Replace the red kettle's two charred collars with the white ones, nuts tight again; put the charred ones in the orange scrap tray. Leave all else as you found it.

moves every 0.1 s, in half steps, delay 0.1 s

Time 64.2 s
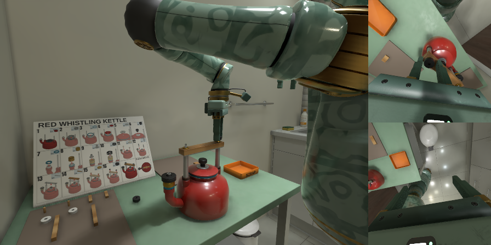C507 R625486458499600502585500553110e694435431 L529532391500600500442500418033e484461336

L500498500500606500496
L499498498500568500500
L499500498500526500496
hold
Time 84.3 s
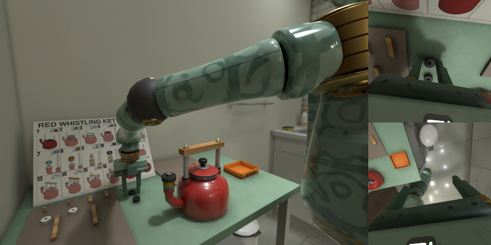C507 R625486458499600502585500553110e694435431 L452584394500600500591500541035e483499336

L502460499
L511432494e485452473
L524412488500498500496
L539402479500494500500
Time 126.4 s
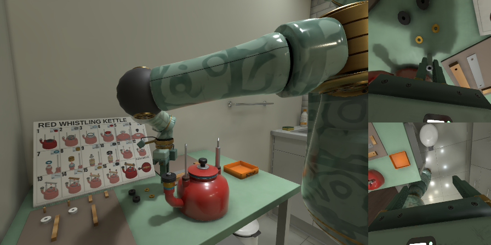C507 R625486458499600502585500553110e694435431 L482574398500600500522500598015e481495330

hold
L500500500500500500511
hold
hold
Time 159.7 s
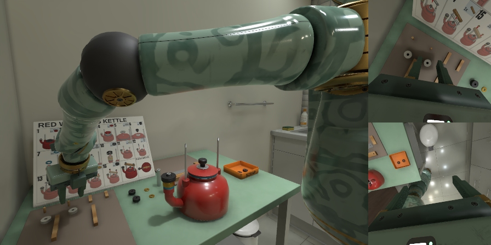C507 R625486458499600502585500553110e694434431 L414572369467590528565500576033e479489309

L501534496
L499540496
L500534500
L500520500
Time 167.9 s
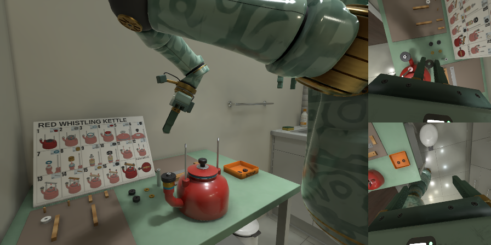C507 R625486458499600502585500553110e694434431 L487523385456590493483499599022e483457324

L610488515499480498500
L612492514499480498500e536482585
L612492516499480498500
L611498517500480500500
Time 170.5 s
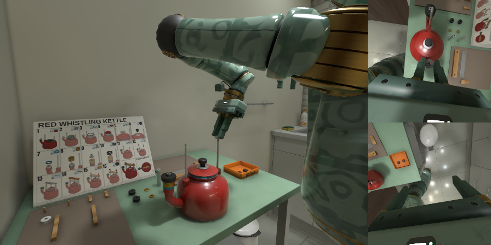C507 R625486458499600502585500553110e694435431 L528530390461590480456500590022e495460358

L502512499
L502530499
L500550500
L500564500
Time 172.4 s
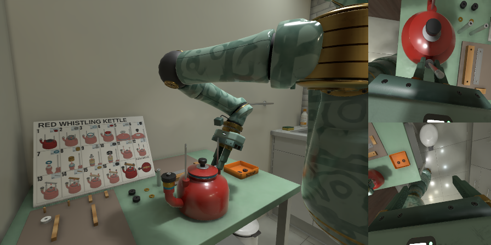C507 R625486458499600502585500553110e694435431 L528557390461590481456500590022e495479363

hold
hold
hold
hold
L499500498500500500511
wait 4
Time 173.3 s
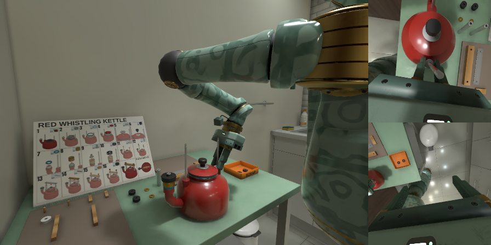C507 R625486458499600502585500553110e694435431 L528557390461590480456500590033e495479363

hold
L502498499
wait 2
L500480500
L500458500
L499426498
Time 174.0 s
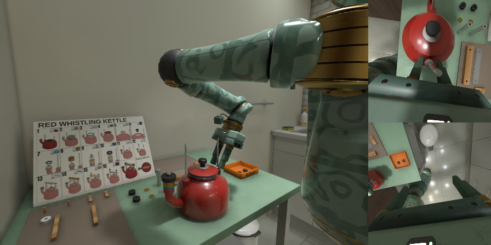C507 R625486458499600502585500553110e694435431 L528553390461590481456500590033e495476362

L501402497
L501388497
L497388497
L472404492500504500500
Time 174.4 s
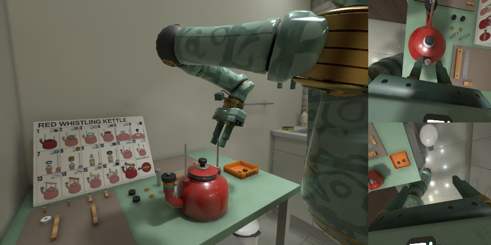C507 R625486458499600502585500553110e694435431 L528531390461590481456500590033e494461358

L444426484500508500503
L415460477498514501500
L398490472498516501500
L390504470500518500500
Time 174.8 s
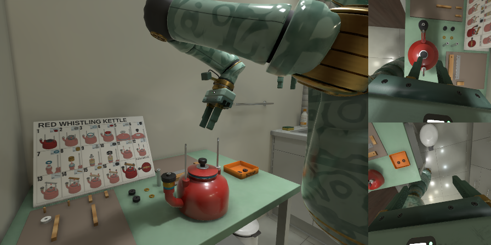C507 R625486458499600502585500553110e694435431 L512522386459590484464500593036e488454341

L390506470500518500500
L390510470501520502500
L390514470501520502500
L392524472501520502500
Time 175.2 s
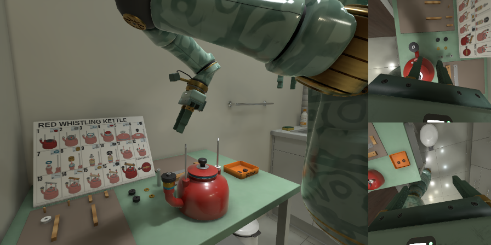C507 R625486458499600502585500553110e694435431 L489524380458590490478500597036e482457321

L393532474501518502500
L395542475501518502500
L397548474501520502500
L399552474501520502500
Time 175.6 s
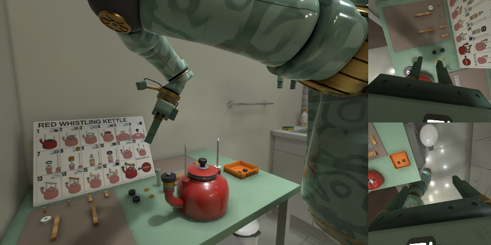C507 R625486458499600502585500553110e694435431 L467532375457590496491500600036e480466307

L399552474501520502500
L399552474501518502500
L399552474501518502500
Re500500500 L399550474501520502500e501538479
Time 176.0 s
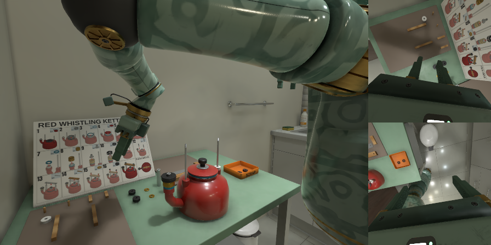C507 R625486458499600502585500553110e694435431 L446543369457590502505500600036e480473299

L399550474501520502500
L399552474503518501500
L397552474503520501500
L399550474501520502500
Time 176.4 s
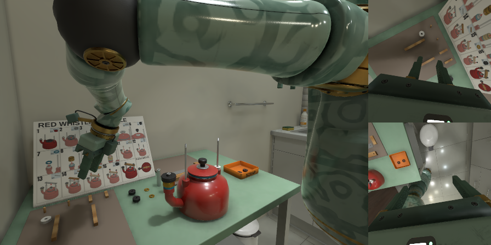C507 R625486458499600502585500553110e694435431 L424554364458590508519500598036e480479299

L402550475501518502500
L406556476503518501500
L415560479503516501500
L441556486501510504500
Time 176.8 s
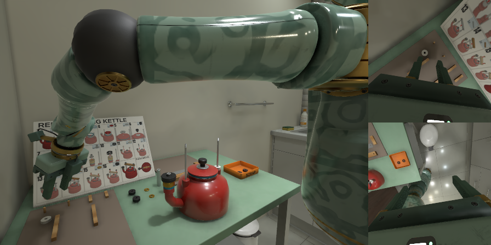C507 R625486458499600502585500553110e694435431 L405565359460590513531500595036e479486309

L470546493501506504500
L491526499
L497510499
hold
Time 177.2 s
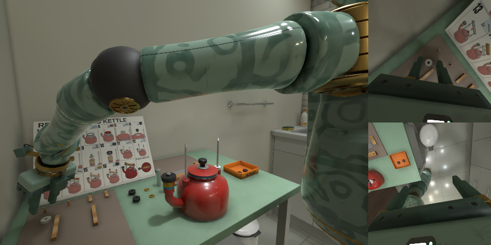C507 R625486458499600502585500553110e694435431 L401572358459590515533500594036e479491313

hold
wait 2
L502500499
hold
hold
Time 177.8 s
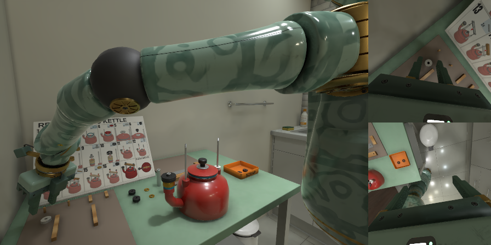C507 R625486458499600502585500553110e694435431 L401572358459590515533500594036e479491313

L500510500500500500496
L501522502
L501534502
L503540501
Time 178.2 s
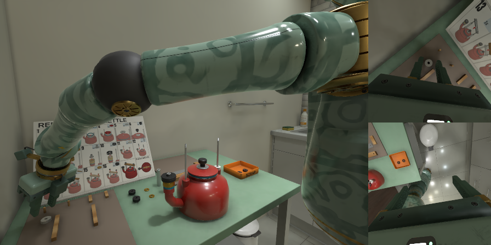C507 R625486458499600502585500553110e694435431 L401575358459590515533500594032e479494316

L502534499
L500520500
L499508498
hold
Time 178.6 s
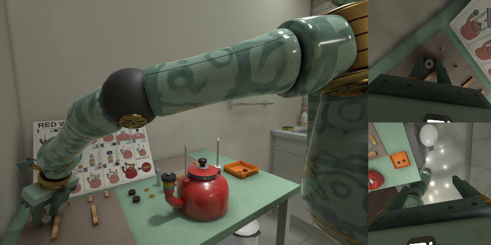C507 R625486458499600502585500553110e694435431 L401581358459590515533500594032e480498318

hold
L500498500500500500496
hold
L500498500500500500496
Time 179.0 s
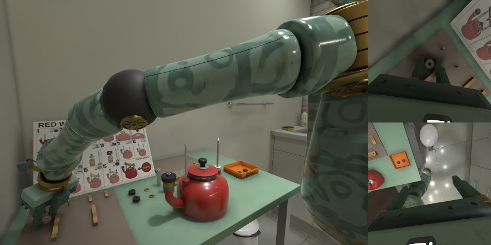C507 R625486458499600502585500553110e694435431 L401581358459590515533500594028e480498318

hold
L500500500500500500496
hold
L502500499500500500496
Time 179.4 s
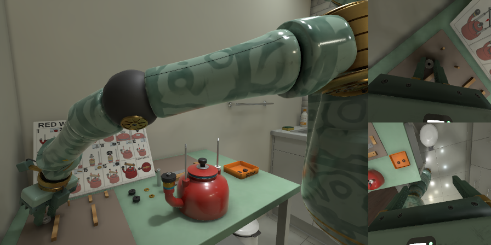C507 R625486458499600502585500553110e694435431 L401581358459590515533500594022e480498318

hold
L500500500500500500496
L500500500
hold
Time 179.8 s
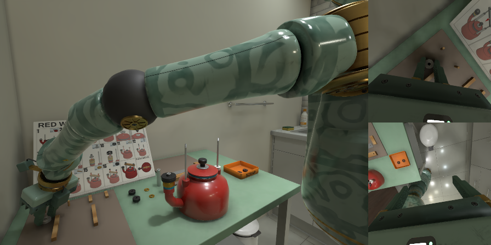C507 R625486458499600502585500553110e694435431 L401581358459590515533500594022e480498318

hold
L502480499
L504458501500502500500
L524434503500516500500
L551424507500532500500
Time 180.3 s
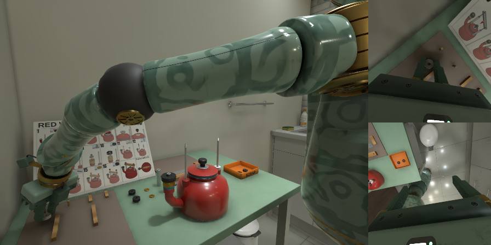C507 R625486458499600502585500553110e694435431 L402576358459590515535500594022e479492312

L581426510499548498500
L599436514499558498500
L607442518501564497500
L609442519501566497500
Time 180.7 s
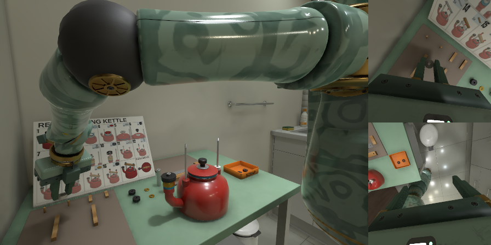C507 R625486458499600502585500553110e694435431 L419561361466590528565501576022e482484292

L609442517501568497500
L608442516501566497500
L610442515501566497500
L610442515499568498500
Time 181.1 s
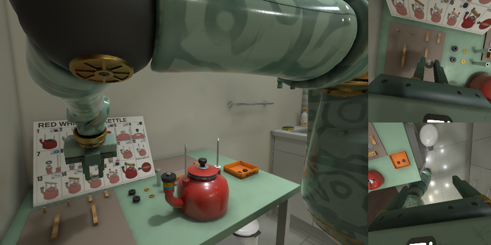C507 R625486458499600502585500553110e694435431 L441549364483590541592501538022e487483279

L609442513499568498500
L611442512499566498500
L611440511501566497500
L611440511501568497500
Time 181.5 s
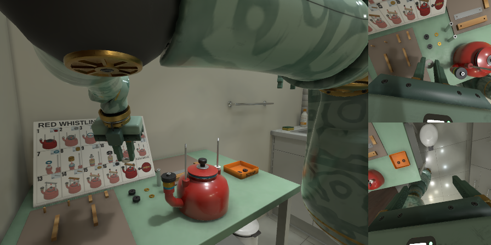C507 R625486458499600502585500553110e694435431 L464537367503590544600501492022e489483275

L610442509499568498500
L608442509499566498500
L607444507499566498500
L601452507499562498500
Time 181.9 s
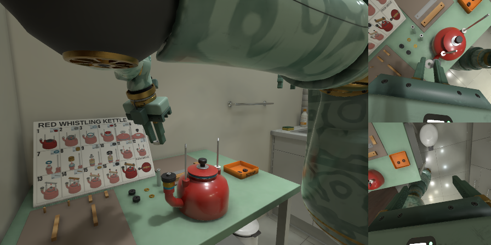C507 R625486458499600502585500553110e694435431 L486525369522590537585501448022e487481278

L573484504499544498500
L539514502501524497500
L515520501501510497500
hold
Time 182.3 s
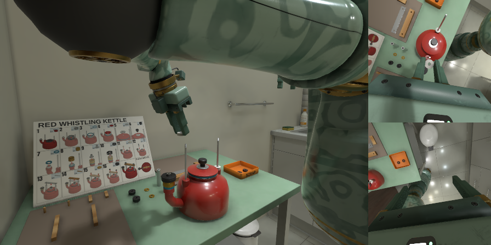C507 R625486458499600502585500553110e694435431 L499524369532590530568500427022e486480281

hold
hold
hold
hold
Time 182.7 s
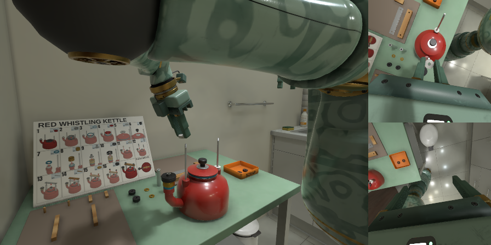C507 R625486458499600502585500553110e694435431 L499524370532590530568500426022e486480281

hold
L509506508
L515514514
L514522512
L508524506
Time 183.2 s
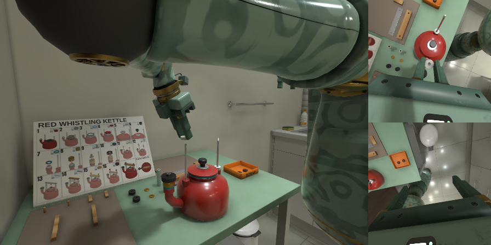C507 R625486458499600502585500553110e694435431 L501527372532590530568500426022e485480283

L503518501
L500512500
L500506500
hold
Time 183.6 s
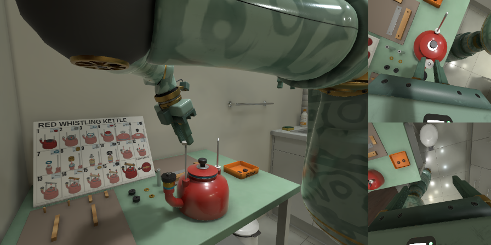C507 R625486458499600502585500553110e694435431 L502530372532590530568500426022e485481283

hold
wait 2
L500514500
L500530500
L500550500
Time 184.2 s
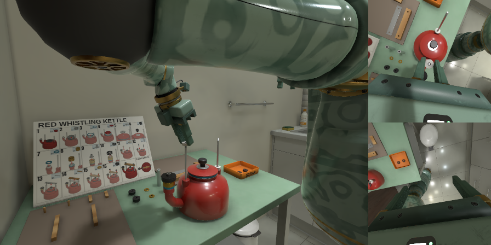C507 R625486458499600502585500553110e694435431 L502532372532590530568500426022e485481283

L500564500
L500570500
L500570500
L500566500
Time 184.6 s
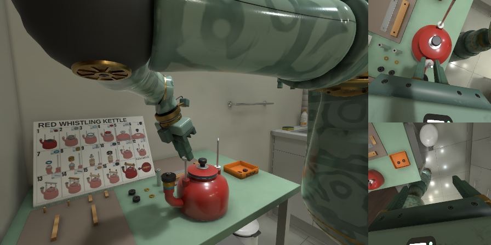C507 R625486458499600502585500553110e694435431 L502545372533590530568500426022e484483285

L502558499500500500505
L499540498
L499524498
L500510500
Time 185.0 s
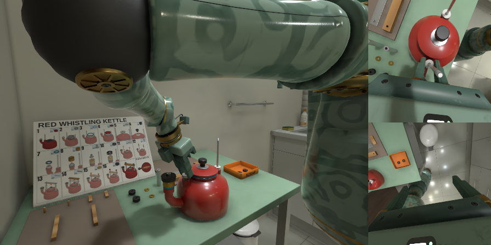C507 R625486458499600502585500553110e694435431 L501556372533590529567500426021e483485287

hold
hold
L500500500500500500512
hold
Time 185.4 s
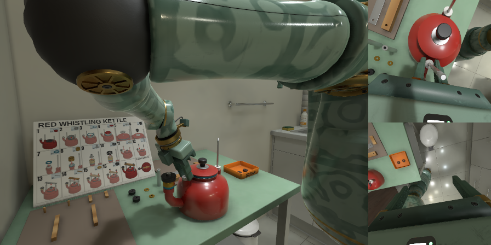C507 R625486458499600502585500553110e694435431 L502557372533590529567500426027e483485287

hold
L502500499
hold
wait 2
L500480500
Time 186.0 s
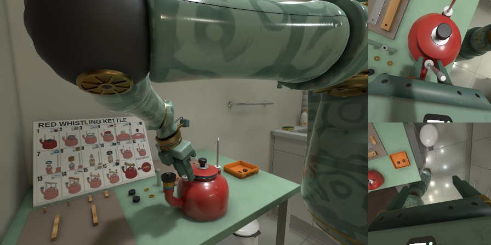C507 R625486458499600502585500553110e694435431 L502557372533590529567500426033e483485287

L500458500
L499428498
L501404497
L502390499
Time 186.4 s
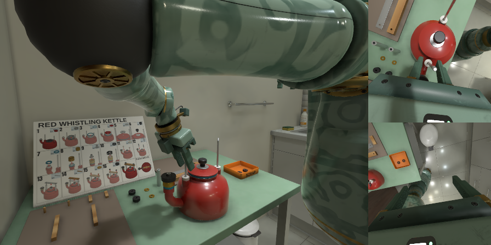C507 R625486458499600502585500553110e694435431 L501543372532590530568500426033e485483284

L499390503498496501500
L484404522494476506500
L467426542487452511503e481476544
L449464565476424512500e473474578
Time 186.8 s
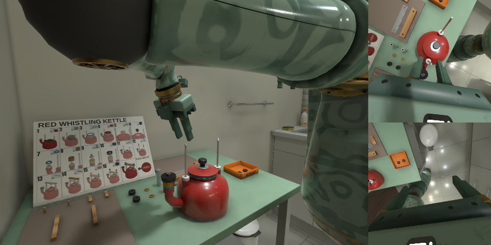C507 R625485458499600502585500553110e694434431 L498523376523592531579500439036e483479287

L437498579471404514500e471472604
L438526581470394510500e477480619
L442540575472390505500e486488620
L451562564477388499500e495502607
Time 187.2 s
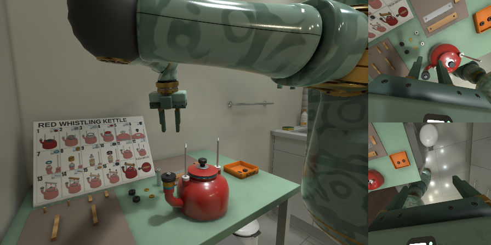C507 R625486458499600502585500553110e694435431 L486527393500598518600499509036e479475310

L457576556482388497500e500522599
L462588552486388494500e505536589
L465596549489390493500
L471596547493398492500
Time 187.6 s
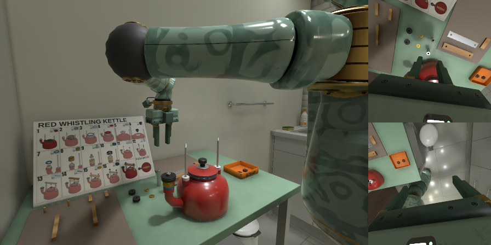C507 R625486458499600502585500553110e694435431 L479542403496600505570500571036e479479326

L477598539495410491500
L485578526496442495500
L493558511499472498500
L497530503
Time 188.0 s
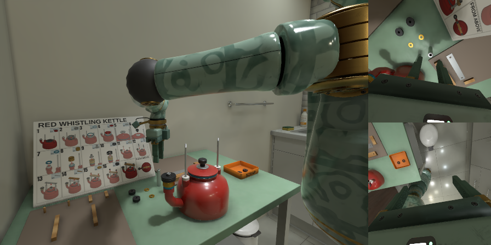C507 R625486458499600502585500553110e694435431 L474560410501600499523501597036e483491340

L499510498501498502500
hold
L500500500
hold
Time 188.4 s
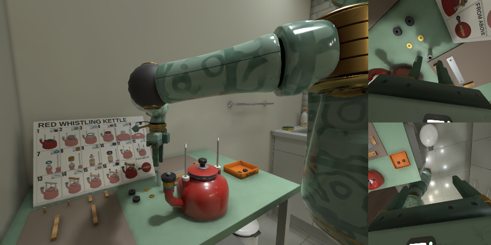C507 R625486458499600502585500553110e694435431 L474562410500600499522501598036e483491340

hold
hold
L500514500502500499496
L500530500
L500546500
